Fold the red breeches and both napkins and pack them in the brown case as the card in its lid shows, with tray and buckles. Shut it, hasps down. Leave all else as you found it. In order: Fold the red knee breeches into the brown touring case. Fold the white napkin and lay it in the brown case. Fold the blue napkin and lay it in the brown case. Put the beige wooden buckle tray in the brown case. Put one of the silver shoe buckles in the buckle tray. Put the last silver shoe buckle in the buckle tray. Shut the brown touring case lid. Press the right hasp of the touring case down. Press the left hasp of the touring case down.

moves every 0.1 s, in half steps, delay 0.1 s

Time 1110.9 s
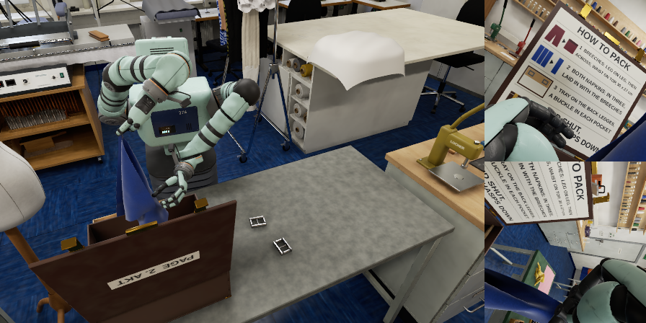C537 R422603418430571513481500402000t505544601i515523596m502548609e401591480 L434660417426514434433500574036t513485605i518436605m503437606e499610490

L487498494500502500500e520538489
L487496492e518540489
L487498492e514540490
L489498492e510540489
L487500494e506540489
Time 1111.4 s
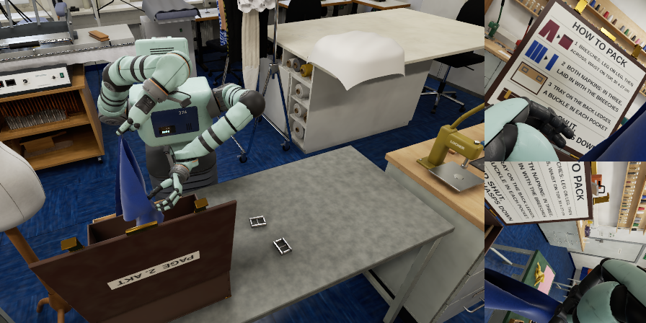C537 R422603418430571513481500402000t505544601i515523596m502548609e401590480 L430660414426515434434500575036t513485605i518436605m503437606e503619487

L487498492e506538491
L489498490e502538490
L489496490e501534492
L491498492e501526494
L494498497e499518496
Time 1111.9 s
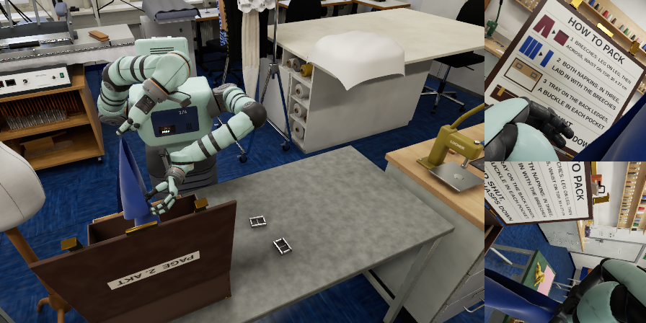C537 R422603418430571513481500402000t505544601i515523596m502548609e401590480 L427660410426515434434500575036t513485605i518436605m503437606e505628484

hold
L498498502
hold
hold
hold
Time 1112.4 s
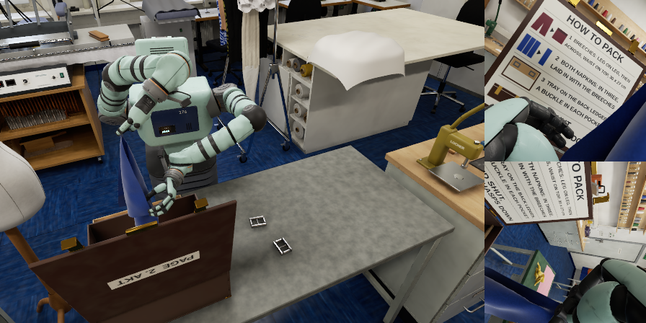C537 R422603418430571513481500402000t505544601i515523596m502548609e401590480 L427660410426514434434500575036t513485605i518436605m503437606e505630484

hold
hold
hold
hold
hold
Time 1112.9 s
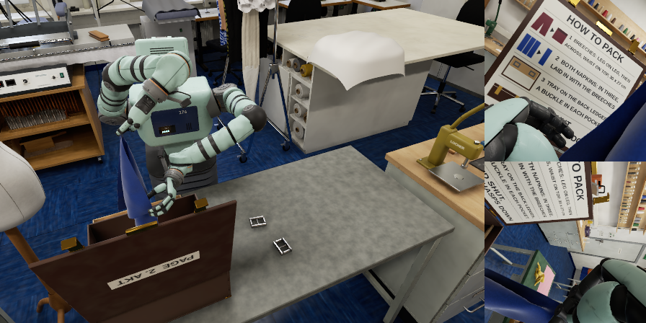C537 R422603418430571513481500402000t505544601i515523596m502548609e401590480 L427660410426514434434500575036t513485605i518436605m503437606e505630484

hold
hold
hold
hold
hold
hold
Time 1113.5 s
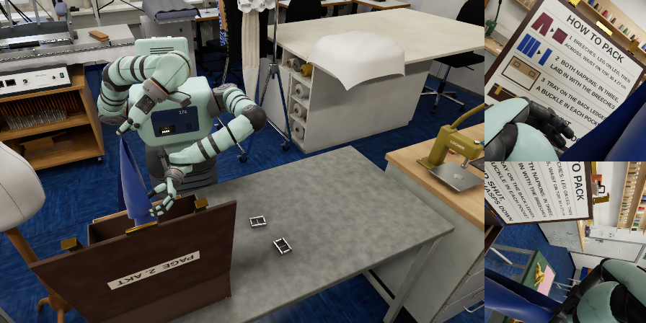C537 R422603418430571513481500402000t505544601i515523596m502548609e401590480 L427660410426514434434500575036t513485605i518436605m503437606e505630484

hold
hold
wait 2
L497496504t500495500i500505500m500505500
L497496506t500494500
Li500505500m500506500
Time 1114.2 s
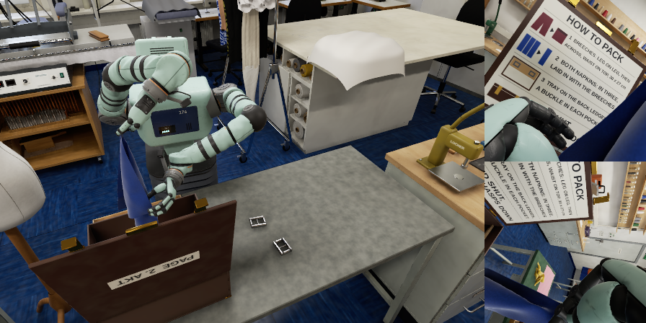C537 R422603418430571513481500402000t505544601i515523596m502548609e401590480 L426660410426514434434500575032t513483605i518439605m503439606e505630484

L497496504t500495500i500506500m500506500
L497496506t500495500i500505500m500506500
Li500506500m500506500
L499498504t499496500i500506500m500506500
L497498506t499495500i500506500m500506500
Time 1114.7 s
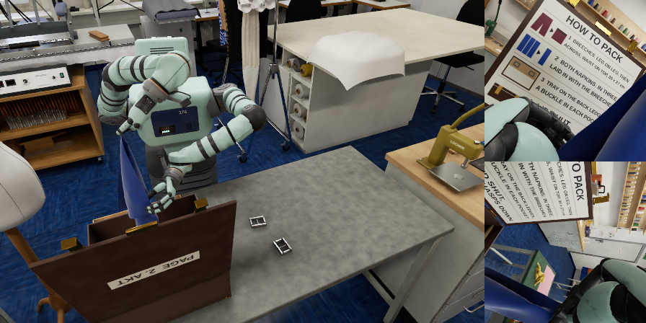C537 R422603418430571513481500402000t505544601i515523596m502548609e401590480 L426660411426514434434500575016t513476605i518447606m503448606e504630484

Lt500495500i500506500m500506500
L497496506t500495500i500506500m500506500
Lt500495500i500506500m500506500
L497496504t500495500i500507499m500506499
Lt500494500i500507498m500506499
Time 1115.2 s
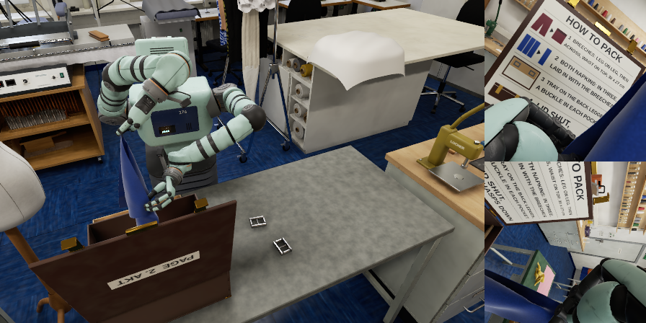C537 R422603418430571513481500402000t505544601i515523596m502548609e401590480 L426660411426514434434500575000t513469605i518455606m503457606e504630484

Lt500494500
L499498504t500492499
Lt501488496i499507497m501504498
Lt503474488i497516492m501509495
Lt505463478i496525486m502514491
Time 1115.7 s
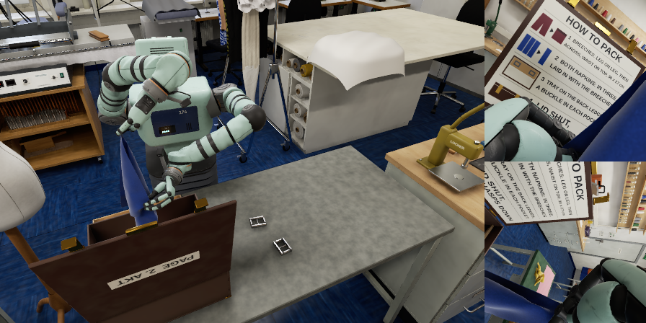C537 R422603418430571513481500402000t505544601i515523596m502548609e401590480 L426660411426514434434500575000t513467606i519458605m504459606e504630484

Lt505460475i495526485m501515491
hold
Lt507464477
Lt508464477i496524485
hold
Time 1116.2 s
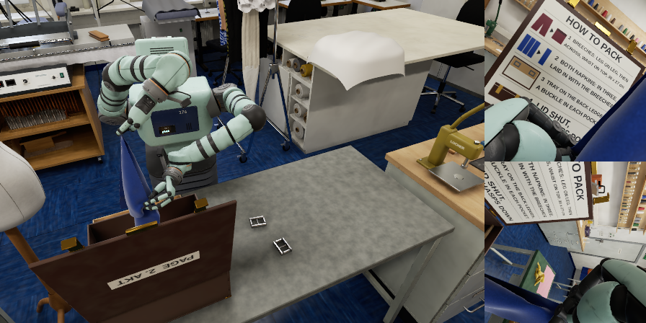C537 R422603418430571513481500402000t505544601i515523596m502548609e401590480 L426660411426514434434500575000t511463604i518461605m503461605e504630484

hold
hold
Lm502514491
hold
hold
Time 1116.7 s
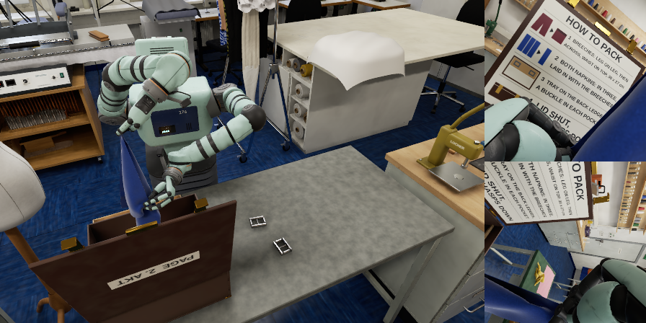C537 R422603418430571513481500402000t505544601i515523596m502548609e401590480 L426660411426514434434500575000t510463604i518461605m503461606e504630484

hold
hold
hold
hold
hold
hold
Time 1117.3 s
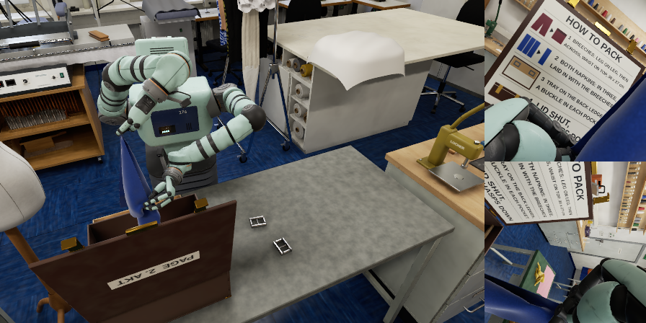C537 R422603418430571513481500402000t505544601i515523596m502548609e401590480 L426660411426514434434500575000t510463604i518461605m503461606e504630484

hold
hold
hold
hold
R495498503 L502496502500504500500
R493498503500498500500 L503496505500508500500
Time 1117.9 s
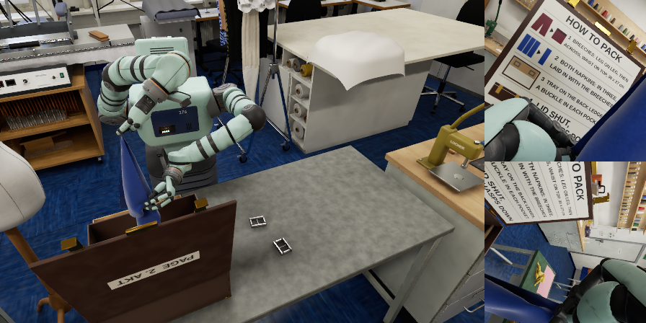C537 R422603418430571513481500402000t505544601i515523596m502548609e401590480 L426660411426514434434500575000t510463604i518461605m503461606e504630484

R489498502500496498500 L507496507500512500500
R488498502500494498500 L509494508500516498500
R484496499498492498500 L511492508501520496500
R482496499499492496500 L513492508500524498500e536502516
R480498501501492496500 L514492511500526498500e536498518
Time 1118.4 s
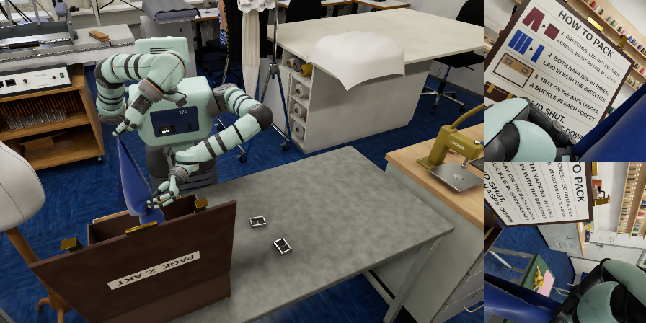C537 R419603417431571510486500401000t505544601i515523596m502548609e395587480 L427660413418516445444501583000t510463604i518461605m503461606e511631487

R480498499501492496500 L514490511501526496500
R482498499501492496500 L512490510503526496500e530498517
R482498499499492496500 L513490508502524498500e524494516
R480498499499492496500 L512490510500524498500e522492516
R478498500500492498500 L512490510501526496500e522502514
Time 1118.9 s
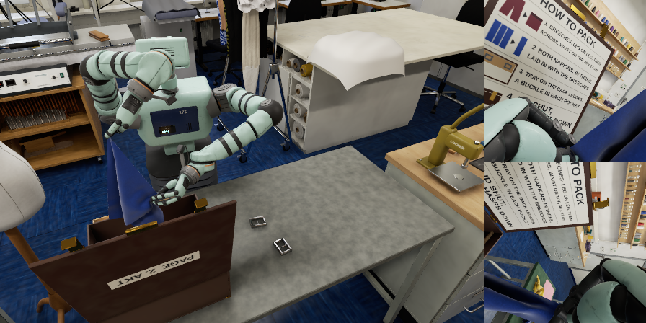C537 R414603416433574504494500400000t505544601i515523596m502548609e385584479 L431658416408518466465500594000t510463604i518460605m503461606e520629492

R478500500500492498500 L512492510501526494500e522504514
R480500499499492496500 L514490511501524494500e518508511
R478502498501490496500 L516488511502520490500e518502513
R478504498501490496500 L514488512501518484500e514494512
R476508498501490496500 L514486514499518484500e512498510
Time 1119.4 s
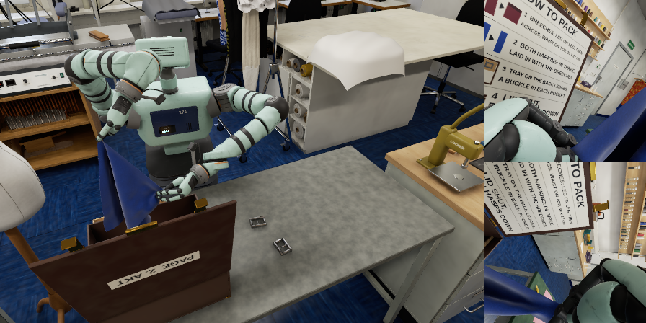C537 R409604415435576499503500400000t505544601i515523596m502548609e375583478 L435656419404524487487500599000t510462604i518461605m503460606e525628496

R476510498501490496500 L514486514501520484500e511504508
R476512498499492496500 L514486512501520484500e511510506
R476516498501492496500 L512486512499518484500e510520502
R478516498501490496500 L510486512499518484500e508524499
R480516499501490496500 L510486512499518482500e504518499
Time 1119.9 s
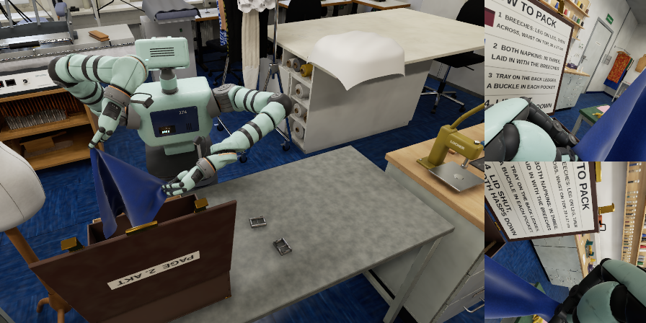C537 R403609414438578493512500401000t505544601i515523596m502548609e363584477 L438653423408539504505501600000t510462604i518461605m503460606e528627499

R480516499501492496500 L508488513499508482500e501492504
R480516501501494496500i499494496 L508488513499498480500e494456509
R480518501501494496500 L506488515500494478500e487434516
R482518499501494496500 L506488515498490477500
R484518499501494496500 L506486513498490477500
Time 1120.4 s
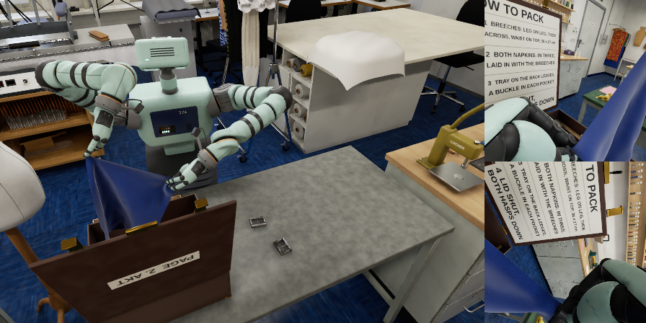C537 R399615413442580488521500402000t505544601i515524597m502548609e353587475 L441651426417556509510499600000t510462604i518460605m503459606e527619501

R484522499501494496500i499492494 L506488513500490478500
R484524499500496498500 L504488513500490476500
R486524500500496498500 L504490513498490475500
R486524500501494496500 L504490513498490477500
R488524500501494496500 L502490512500490478500
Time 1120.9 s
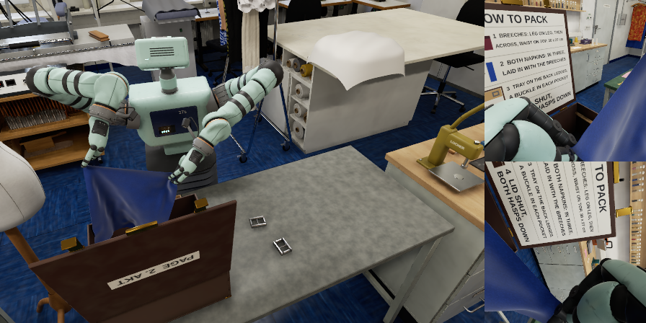C537 R395622412445582485526500404000t505544601i516525597m502548609e346591474 L443649428431572500499499600000t510461604i518460605m503459607e518599507

R489524502501496496500 L500492512500488476500
R488526502500496498500 L500492510502488478500
R490526500502496498500 L500492510504488478500
R492526501503498496500 L500492510504486478500e458474509
R492528501500498498500 L500492510504486478500t508466478e467484505
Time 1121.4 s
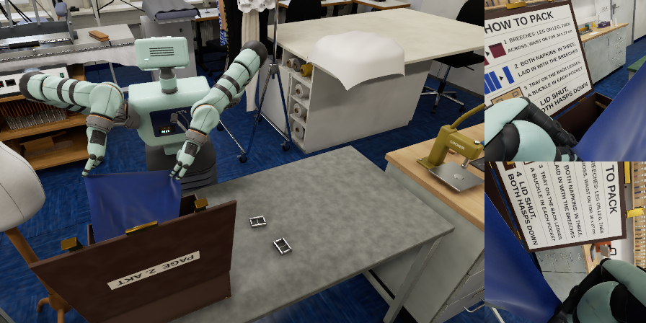C537 R393629412448584483532500405000t505544601i516524597m502548609e340595473 L444648430447585495488499599000t510461603i518460605m503459607e504585513

R492526501500498498500 L500492510503486480500e469488501
R491528503503498496500 L498492510503486480500e472492499
R491530503 L496494510504486478500e472496495
R492530501500498498500 L496496510506488479500e473498491
R494530501500496498500 L497494508505488481500e475500490
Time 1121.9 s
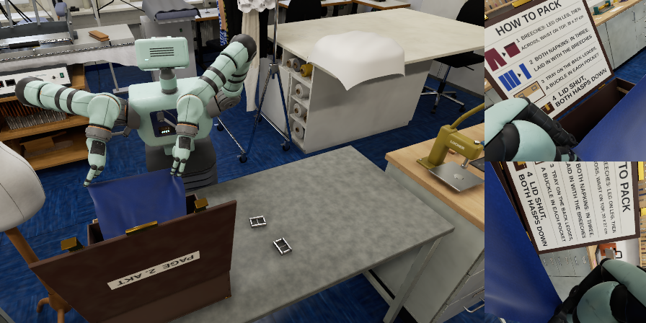C537 R391638412451585483534500406000t505544601i516524597m502548609e336598472 L444647432466594492474499597000t510461603i518460605m503459607e496581514

R495528503 L497494508503488482500e480502488
R495524503502498498500 L498498510503490484500e482506487
R498516502 L499498508502492488500e488506488
R498512502500500498500 L499498506503494492500e492506488
R500506502
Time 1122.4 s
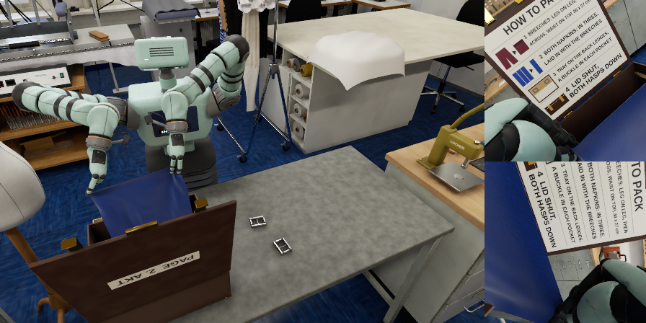C537 R390645412453586482537500407000t505545601i516524596m502548609e334601471 L443646433482598493464500593000t510461603i518460605m503459607e491581512

hold
hold
hold
hold
hold
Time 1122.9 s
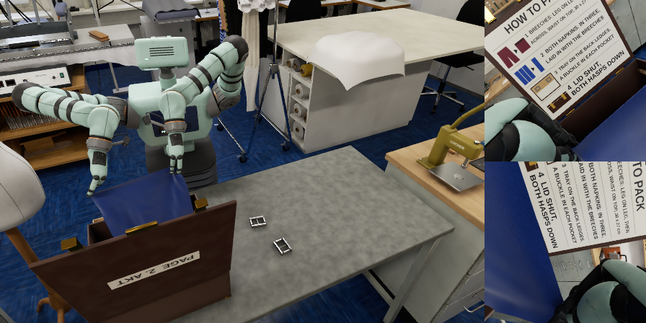C537 R390646412454587482537500407000t505545601i516524596m502548609e333602471 L443646433483598493462500593000t510461603i518460605m503459607e490581511

hold
R498498502
hold
R497502504 L499502508
R496508510502500500500 L498506512500502498500e505506495
R493514515 L495512515e510512489
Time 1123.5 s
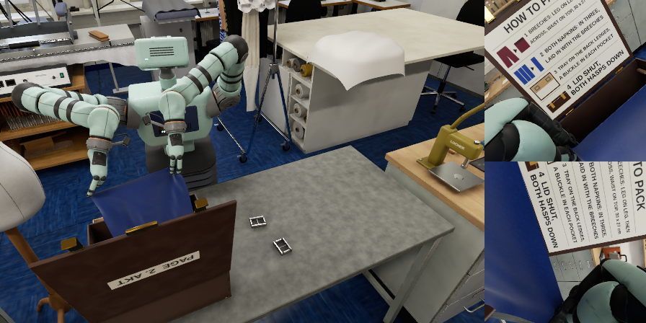C537 R390647412454587482537500407000t505545601i516524596m502548609e333602471 L443647433483598493462500593000t510461603i518460605m503459607e490581512

R491520519502502498500 L492520521502502500500e508512487
R491524519505504497500 L492526521504502501500
R493528517507504497500 L495528519506502499500
R496530513506502499500 L495530515
R497528508506502499500 L496530510504502499500
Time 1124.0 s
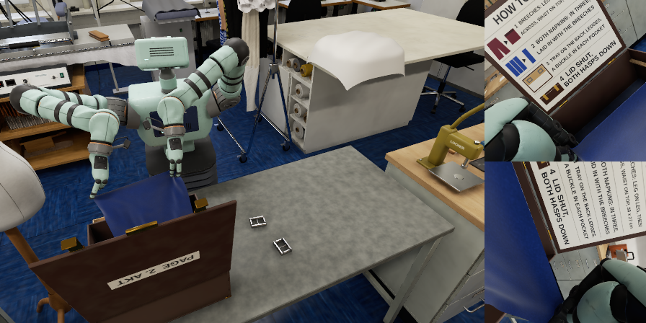C537 R388654417456588485536502407000t505545601i516524596m502548609e330603472 L441654437485599496463498593000t510461603i518460605m503459607e491583510

R497528504505502497500 L499528506504502499500
R500526500501500494500 L502526502502502498500
R503524492499500494500 L505524495500500498500
R507520481499500494500 L507522483497500495500
R511518473497498493500 L510518475493500495500
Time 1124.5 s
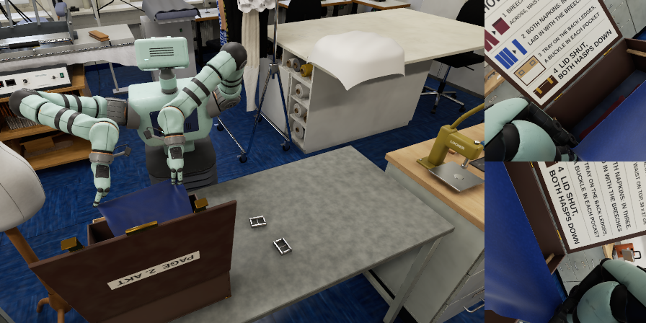C537 R389661416460591487536503407000t505545601i516524596m502548609e329607471 L442661436487599498463498593000t510461603i518460605m503459607e489585507

R511516471495496493500 L512516474493500495500
R511514471493496495500 L512514476493500495500
R511510471493498495500 L510510475492500497500
R511510473493498493500 L510510475492500497500
R511512473493496493500 L512512476493500495500
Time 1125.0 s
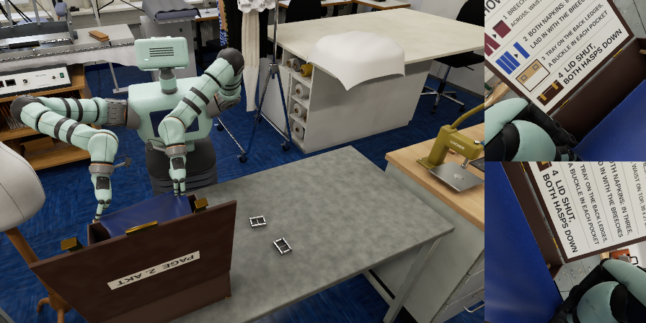C537 R392666407466592481539496408000t505545601i516524596m502548609e331610467 L445665428492599491463506593000t510461603i518460605m503459607e487589502

R511514473493496495500 L512514476493500495500
R510516475493498495500 L510516477492500497500
R510520477495498495500 L510522479494500497500
R510522479495498495500 L509524481494500497500
R508524479495498495500 L509524483494500497500
